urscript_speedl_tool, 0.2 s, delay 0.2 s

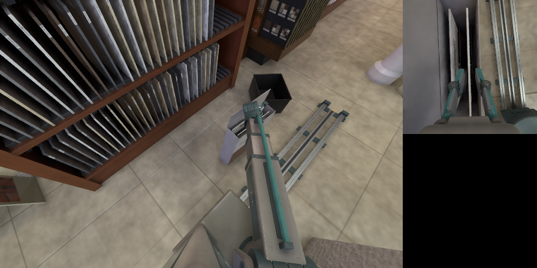R 329 830 548, 36 89 28, 62 0 -79, 23. Base. Camera 1421, 0 88 48, 100 0 0

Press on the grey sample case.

speedl(in_tool([0.005, -0.001, 0.105, 0.00, 0.00, 0.00]), a=5)
rq_move(203)
set_base([0.000, 0.000, 0.00])
